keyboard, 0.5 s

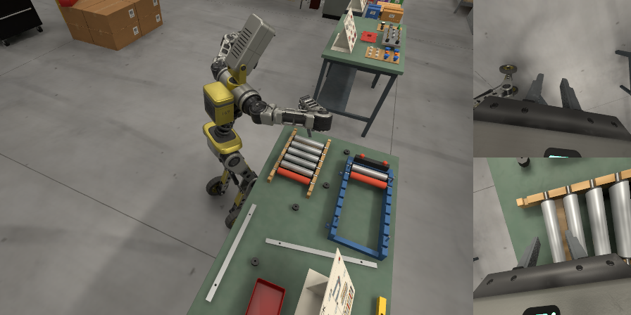R 469 1043 1150, 33 93 -17, -45 0 -89, 50. L 138 998 1937, 1 100 0, 91 -1 42, 34. Base. Camera 1155, 2 74 67, 100 -2 0

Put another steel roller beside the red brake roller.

R> f42
